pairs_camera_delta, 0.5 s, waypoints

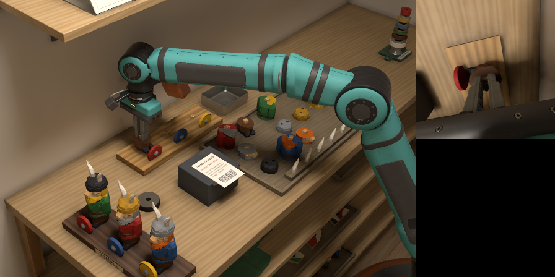R -181 -13 1593, -4 79 62, -76 -42 50, 11. Base. Camera 1043, 3 -79 -61

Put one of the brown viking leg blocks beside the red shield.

position x=+0 y=+3 z=+2 grip=-11 | base forward=+0 left=+0 turn_left=+0.0
